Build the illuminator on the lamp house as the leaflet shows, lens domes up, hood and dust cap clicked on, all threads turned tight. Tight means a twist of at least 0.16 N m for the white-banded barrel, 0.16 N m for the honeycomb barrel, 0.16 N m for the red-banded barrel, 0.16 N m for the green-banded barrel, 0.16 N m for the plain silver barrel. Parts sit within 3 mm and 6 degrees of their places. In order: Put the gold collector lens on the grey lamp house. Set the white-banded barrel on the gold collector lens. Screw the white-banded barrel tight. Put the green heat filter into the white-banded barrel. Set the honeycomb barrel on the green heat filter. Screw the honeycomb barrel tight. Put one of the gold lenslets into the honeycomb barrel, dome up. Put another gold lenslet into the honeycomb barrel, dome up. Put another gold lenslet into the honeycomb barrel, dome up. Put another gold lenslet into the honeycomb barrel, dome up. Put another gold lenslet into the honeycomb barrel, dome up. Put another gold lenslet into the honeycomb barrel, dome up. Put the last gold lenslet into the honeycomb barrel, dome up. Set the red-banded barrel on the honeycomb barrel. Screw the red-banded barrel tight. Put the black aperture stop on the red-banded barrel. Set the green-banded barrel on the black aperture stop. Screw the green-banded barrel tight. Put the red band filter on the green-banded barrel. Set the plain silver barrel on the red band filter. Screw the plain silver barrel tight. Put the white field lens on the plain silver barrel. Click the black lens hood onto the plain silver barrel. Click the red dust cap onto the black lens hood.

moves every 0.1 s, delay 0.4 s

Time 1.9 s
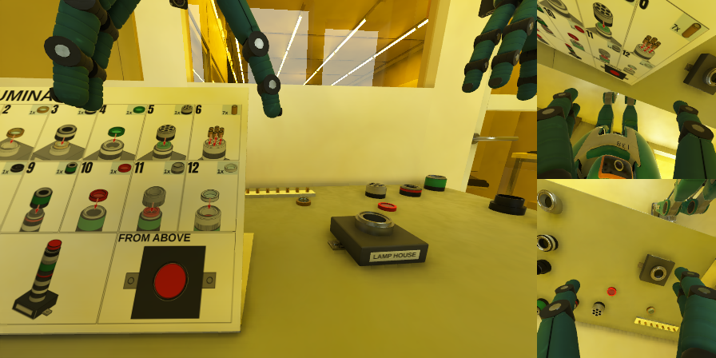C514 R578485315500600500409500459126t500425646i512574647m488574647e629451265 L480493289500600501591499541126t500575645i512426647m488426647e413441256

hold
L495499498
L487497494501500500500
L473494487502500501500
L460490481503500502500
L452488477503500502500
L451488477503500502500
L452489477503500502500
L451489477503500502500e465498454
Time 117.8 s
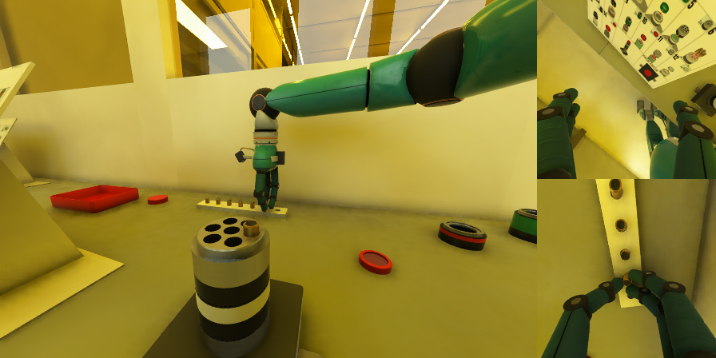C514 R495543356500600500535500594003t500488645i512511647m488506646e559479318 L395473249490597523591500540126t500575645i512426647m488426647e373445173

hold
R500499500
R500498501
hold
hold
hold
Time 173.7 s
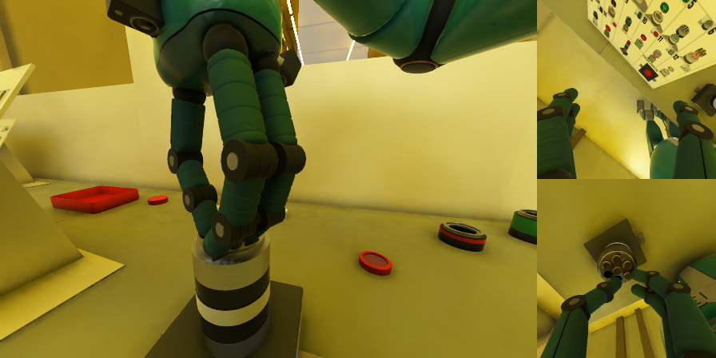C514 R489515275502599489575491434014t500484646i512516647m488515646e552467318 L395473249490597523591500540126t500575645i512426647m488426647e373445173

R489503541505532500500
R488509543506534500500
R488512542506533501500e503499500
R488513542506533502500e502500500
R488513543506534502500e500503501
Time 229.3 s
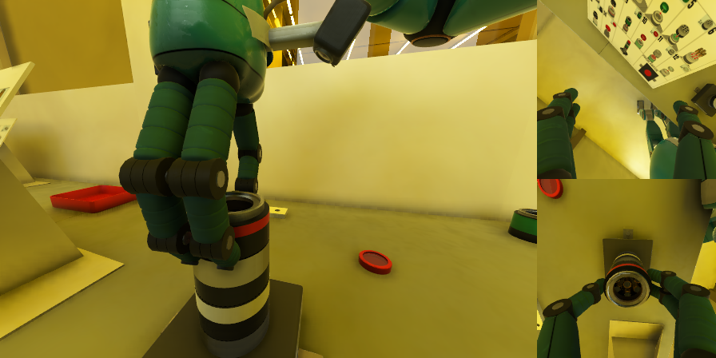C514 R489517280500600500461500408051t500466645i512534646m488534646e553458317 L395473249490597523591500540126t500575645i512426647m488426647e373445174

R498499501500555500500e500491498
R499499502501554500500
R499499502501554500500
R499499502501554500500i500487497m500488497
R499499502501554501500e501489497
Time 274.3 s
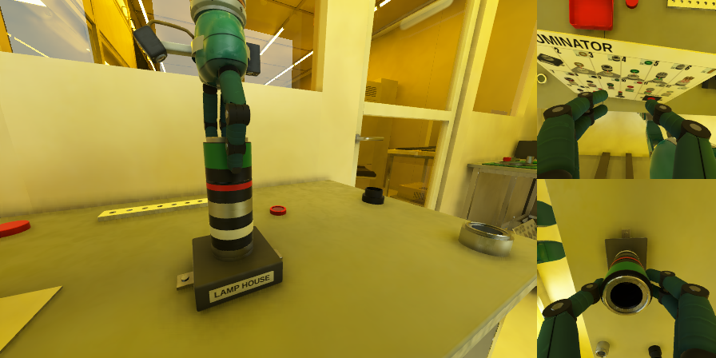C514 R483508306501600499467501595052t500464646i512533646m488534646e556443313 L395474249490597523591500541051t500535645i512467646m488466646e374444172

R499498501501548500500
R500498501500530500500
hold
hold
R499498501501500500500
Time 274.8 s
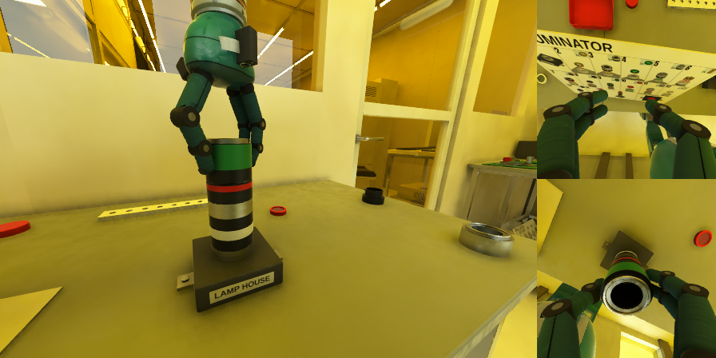C514 R483509306500600500566500575052t500464646i512533646m488534647e556437310 L395474249490597523591500541051t500535645i512467646m488466646e374444172

hold
hold
Rt500515497i500491499m500490498
R500499501500499500500t500505499i500497499m500497499
R500499501500496500500t500499500i500501500m500501500
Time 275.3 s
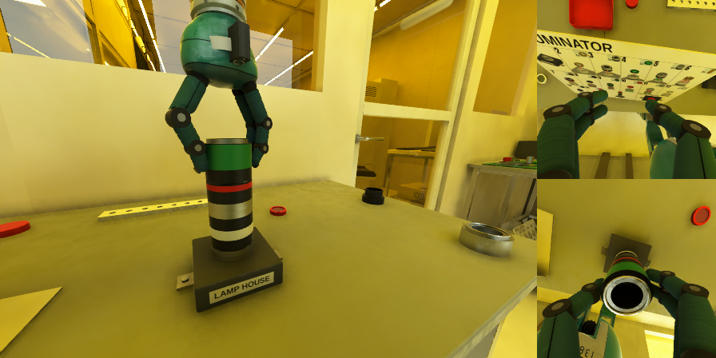C514 R483509306500600500573500568052t500465646i512533646m488534647e556436310 L395474249490597523591500541051t500535645i512467646m488466646e374444172

R500500501500491500500t500498500i500502500m500502500
R500500501500474500500t500497500i500503500m500503500
R500500500500457500500t500497500i500503500m500503500e501504502
R500500500500451500500i500503500
R500500500500449500500m500502500
R500500500500448500500
R501501500499449499500i500501500e500508503
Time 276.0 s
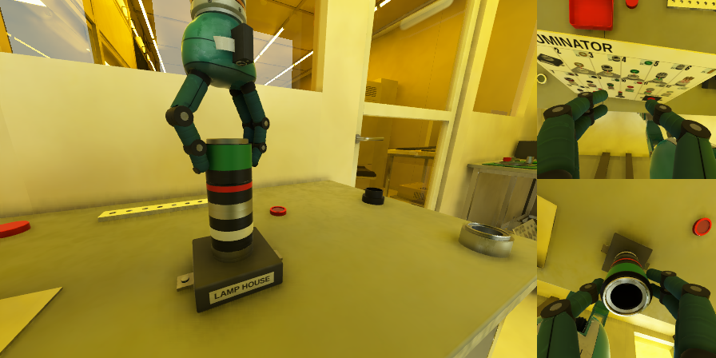C514 R483508306500600500558500582057t500462646i512535647m488536647e556438310 L395474249490597523591500541051t500535645i512467646m488466646e374444172

R500500500499449499500t500501500
R500500500500449500500
R500501500500449500500
R500500500500449500500e500506502
R500500499499449500500
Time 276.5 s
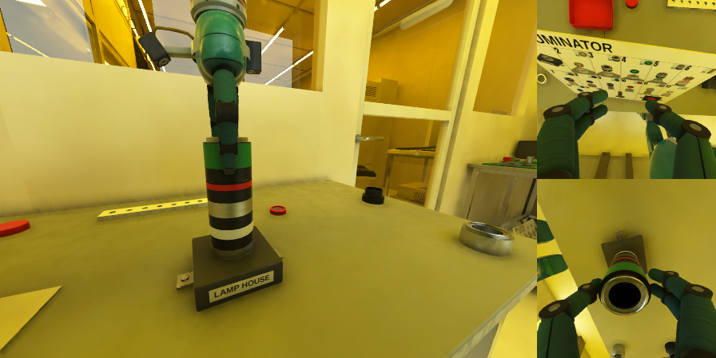C514 R483508306500600500457500590062t500459646i512538647m488539647e557443312 L395474249490597523591500541051t500535645i512467646m488466646e374444171

R500500499499449500500
R500500500500449500500e499506502
R499500501500449500500
R500500500500449500500
R500500500500449500500
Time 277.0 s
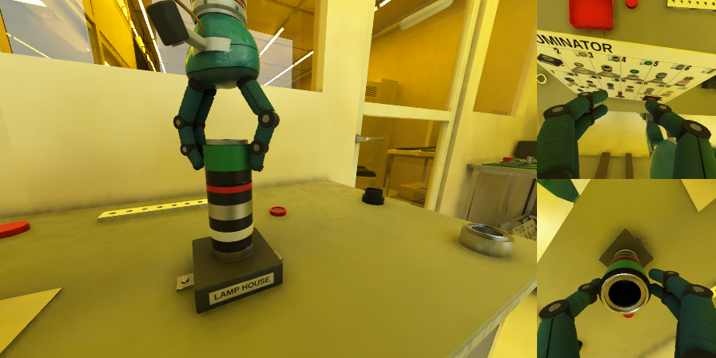C514 R483509306500600500401500514062t500460646i512538647m488539647e557448314 L395474249490597523591500541051t500535645i512467646m488466646e374444171

R500500500500449500500e499505501
R500500500500449499500
R500500500500449500500
R500501500499449500500
R500500500500449500500e499504501
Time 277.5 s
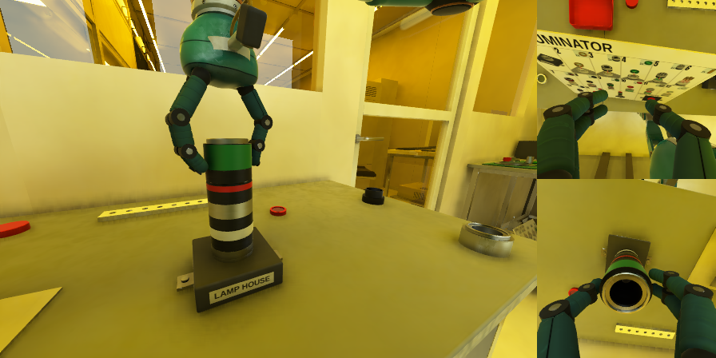C514 R483509306500600500433500426061t500460646i512538647m488539647e557452315 L395474249490597523591500541051t500535645i512467646m488466646e374444171

R500500500500449500500
R500500500500449500500
R500500500500449500500
R500500500500449500500e499504501
R500500499500452500500
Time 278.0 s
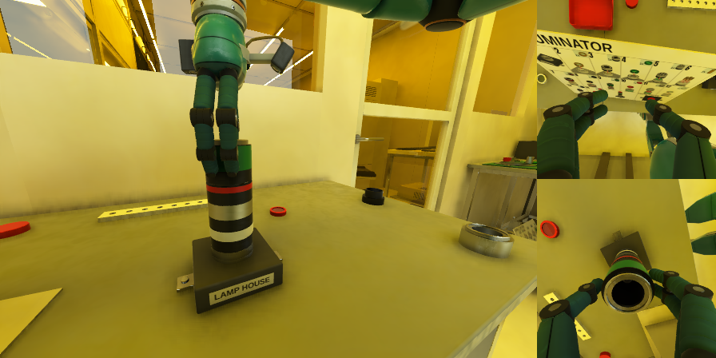C514 R483509306500600500524500403062t500460646i512538647m488539647e557456316 L395474249490597523591500541051t500535645i512467646m488466646e374444171

R500500500500470500500
R500500500
R500500500500499500500
hold
Rt500504500i500496500m500496500
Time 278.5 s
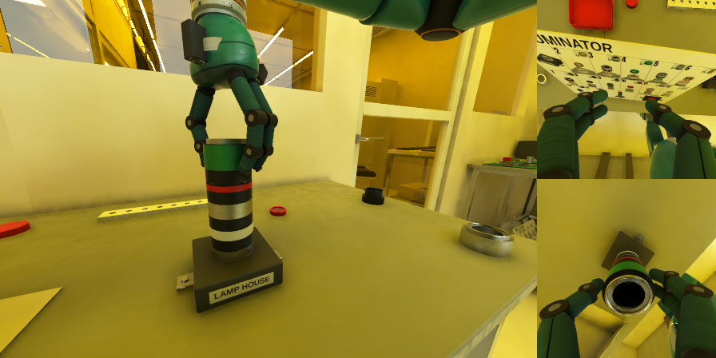C514 R483509306500600500589500455062t500460646i512538647m488539647e556458317 L395474249490597523591500541051t500535645i512467646m488466646e374444172

Rt500505500i500495500m500495500
Rt500505500i500495500m500495500
R500499500500501500500t500505500i500501500m500499500
R499499500500502500500t500504499i500497499m500497499
R499500500500503500500t500511498i500492499m500492499
R500500500500508500500t500516496i500486498m500486498
R500499500500526500500t500517496i500485498m500485498
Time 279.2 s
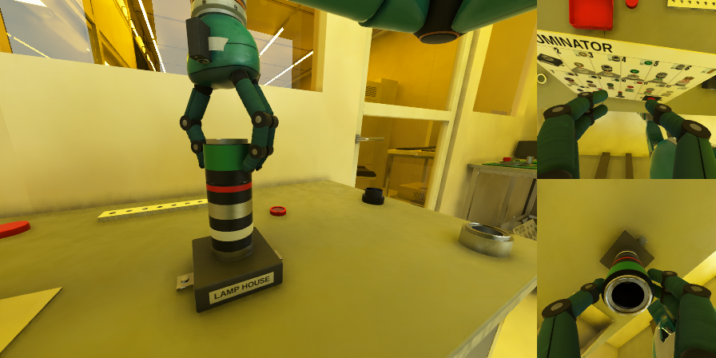C514 R483509306500600500593500463056t500463646i512536647m488536647e556459317 L395474249490597523591500541051t500535645i512467646m488466646e374444171

R500499500500543500500t500518495i500484497m500484497e501493499
R500499500501549500500
R499499500501551500500
R499499500500551500500e500492498
R499499500500551501500
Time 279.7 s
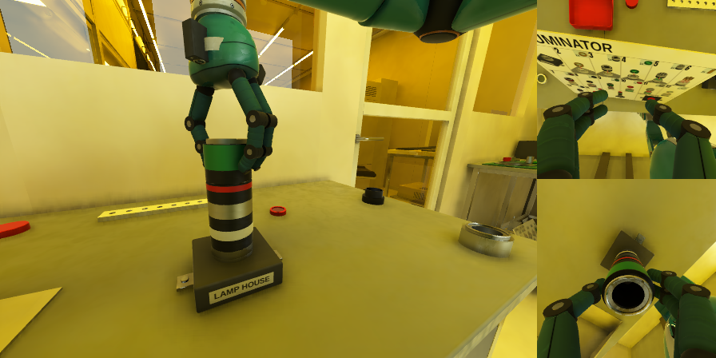C514 R483509306500600500578500438052t500466645i512535646m488535647e556457317 L395474249490597523591500541051t500535645i512467646m488466646e374444172

R499499500501551500500
R498499500501551500500e500492498
R498499500501551500500
R498499500501551501500
R498499501501552501500e500492498
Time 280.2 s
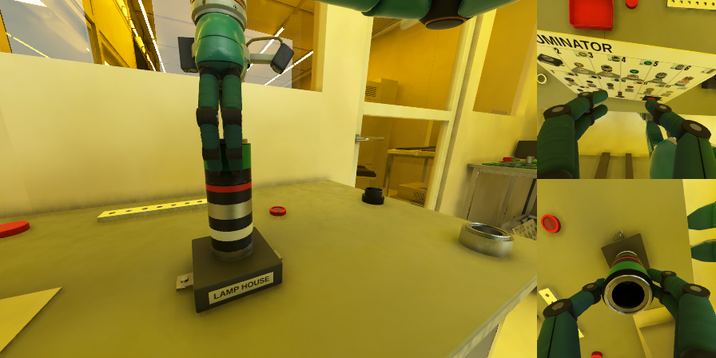C514 R483509306500600500493500400052t500466645i512535646m488535647e557454316 L395474249490597523591500541051t500535645i512467646m488466646e374444171

R498499501500551500500
R498499501500551500500
R498499501501551500500i500487498m500486498e500490497
R498499502501551500500
R499499502501551500500
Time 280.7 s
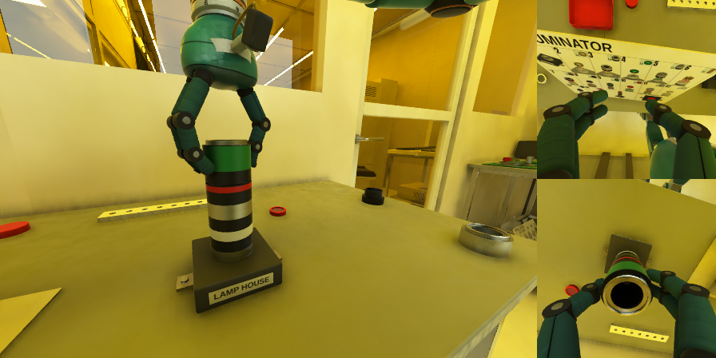C514 R483509306500600500413500450052t500465645i512534646m488534646e557450315 L395474249490597523591500541051t500535645i512467646m488466646e374444172

R499499502501551500500e499491497
R499499502501552500500
R499499502501552500500
R499498502500551500500e500489496
R499498502500551500500
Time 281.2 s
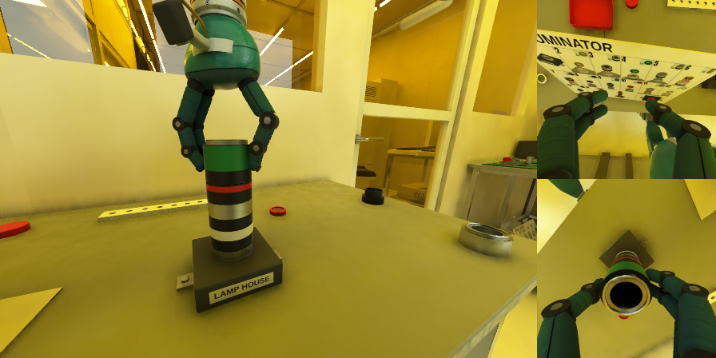C514 R483509306500600500406500534052t500464645i512533646m488533647e557447314 L395474249490597523591500541051t500535645i512467646m488466646e374444172

R499498502501551500500
R499499502501551500500
R499498501501551501500e498489495
R500498501501551501500
R499498502500548500500
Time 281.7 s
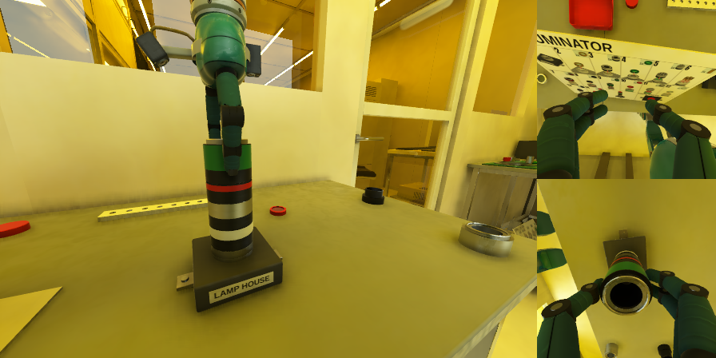C514 R483509306500600499477501597052t500464645i512533646m488534647e556441312 L395474249490597523591500541051t500535645i512467646m488466646e374444172

R499498502500530500500
hold
hold
hold
R500500500500500500500
